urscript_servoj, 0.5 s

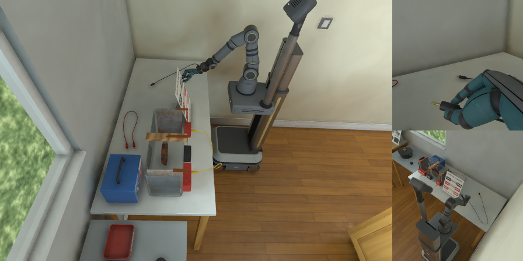R joints 11 7 7 136 -29 -25 83, 516 43 938, 47 63 -62, 81 -59 0, 2, tips 13 30 104, 13 51 105, 6 38 52. Torso joints 492. Base. Camera 500 1327 1906, -5 -65 -76, -100 0 7
servoj([0.1966, 0.1136, 0.1268, 2.3740, -0.5037, -0.4378, 1.4562])
rq_move(250)
set_thumb([0.013, 0.030, 0.104])
set_index([0.013, 0.051, 0.105])
set_middle([0.006, 0.038, 0.052])
set_torso([0.492])
set_base([0.000, 0.000, 0.0000])

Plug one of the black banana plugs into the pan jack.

servoj([0.1962, 0.1182, 0.1267, 2.3698, -0.5027, -0.4368, 1.4550])
rq_move(255)
set_thumb([0.014, 0.042, 0.100])
set_index([0.015, 0.039, 0.101])
set_base([-0.104, 0.012, 0.0003])
